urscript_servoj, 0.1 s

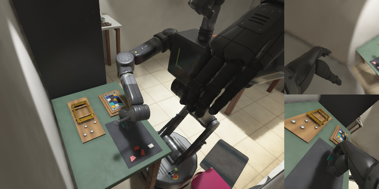R joints 80 -5 -101 72 -106 115 -14, 428 0 32, 0 -4 -100, 3 -100 4, 9, tips 18 29 107, 18 63 108, 6 44 64, -10 41 58, -22 41 52. L joints -17 139 45 59 122 -87 6, 456 402 577, 0 0 -100, -100 0 0, 96, tips 15 12 123, 21 -106 124, 4 -106 125, -13 -107 122, -28 -104 102. Torso joints 339. Base. Camera 689 528 756, -43 -63 -65, -85 52 6
servoj([1.4000, -0.0830, -1.7649, 1.2617, -1.8471, 2.0097, -0.2382]) # right
rq_move(230) # right
set_thumb([0.018, 0.029, 0.107]) # right
set_index([0.018, 0.063, 0.108]) # right
set_middle([0.006, 0.044, 0.064]) # right
set_ring([-0.010, 0.041, 0.058]) # right
set_little([-0.022, 0.041, 0.052]) # right
servoj([-0.3019, 2.4179, 0.7821, 1.0271, 2.1302, -1.5247, 0.1111]) # left
rq_move(0) # left
set_thumb([0.015, 0.012, 0.123]) # left
set_index([0.021, -0.106, 0.124]) # left
set_middle([0.004, -0.106, 0.125]) # left
set_ring([-0.013, -0.107, 0.122]) # left
set_little([-0.028, -0.104, 0.102]) # left
set_torso([0.339])
set_base([0.000, 0.000, 0.0000])

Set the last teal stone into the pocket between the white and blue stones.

servoj([1.4484, 0.0344, -1.7860, 1.3150, -1.6535, 2.0054, -0.0105]) # right
rq_move(255) # right
set_thumb([0.018, 0.032, 0.105]) # right
set_index([0.019, 0.058, 0.106]) # right
set_little([-0.021, 0.041, 0.052]) # right
servoj([-0.3016, 2.4162, 0.7813, 1.0331, 2.1291, -1.5218, 0.1142]) # left
set_torso([0.340])
